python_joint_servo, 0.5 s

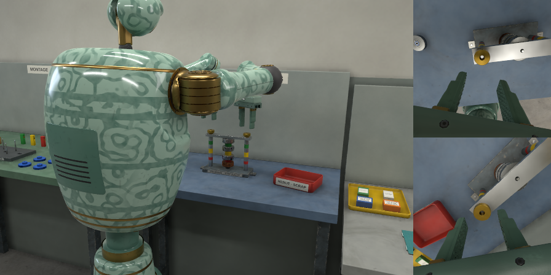R joints 98 17 -93 58 129 -110 98, 595 -138 1062, -1 -1 -100, 37 93 -1, 46. L joints 84 0 -58 61 120 -143 -82, 550 15 1089, -1 -1 -100, -19 -98 1, 46. Torso joints 376. Base. Camera -736 -712 1372, 84 48 -25, 50 -87 1
right.servo_j([1.712, 0.295, -1.617, 1.014, 2.250, -1.921, 1.713])
right.gripper.move(0.046)
left.servo_j([1.463, 0.001, -1.017, 1.057, 2.088, -2.494, -1.439])
left.gripper.move(0.046)
torso.move(0.376)
base.move(0.000, 0.000, 0.000)

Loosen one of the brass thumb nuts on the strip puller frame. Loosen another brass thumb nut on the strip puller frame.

right.servo_j([1.711, 0.291, -1.615, 1.009, 2.246, -1.914, 1.712])
left.servo_j([1.412, -0.062, -0.907, 0.923, 1.866, -2.439, -2.207])
